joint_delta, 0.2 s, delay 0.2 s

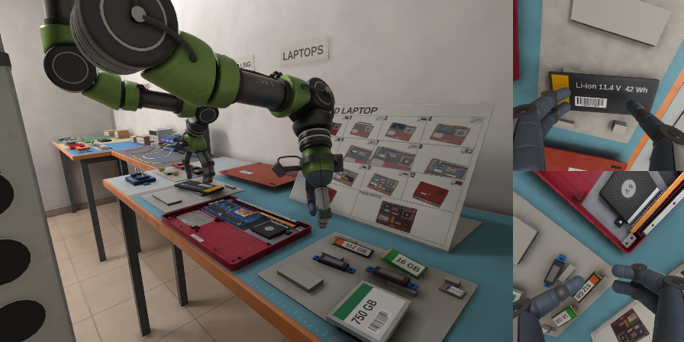R joints 2 -10 90 -28 -100 -46, 357 -278 853, 12 2 -99, 70 71 10, 34, tips 0 -27 129, 12 25 131, -12 25 131. L joints -9 -9 88 -36 -92 -69, 371 240 852, 0 -2 -100, -17 99 -2, 79, tips 0 49 146, 12 -47 147, -12 -48 147. Torso joints 816. Base. Camera -71 -600 1089, 62 75 -24, 76 -65 -5

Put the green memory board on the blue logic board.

R632534479561484562494t500503500i500497500m500497500 L491464532467622352501t500500500i500500500m500500500 B500500500
